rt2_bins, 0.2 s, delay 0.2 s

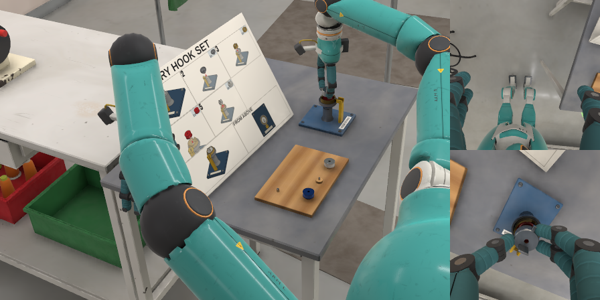R 412 -667 103, 0 0 -100, 46 -89 0, 24, tips 0 -21 145, 12 20 146, -12 20 147. L 527 -35 268, 0 0 -100, 0 -100 0, 126, tips 0 75 145, 12 -74 147, -12 -74 147. Base. Camera 11 673 955, 38 -71 -59, -91 -42 -7

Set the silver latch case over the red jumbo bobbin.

0 128 128 125 128 128 131 238 128 128 128 128 128 128 128 128 128 128 128 128 128 128 128 0 128 128 128 128 128 128 128 128 128 128 128 128
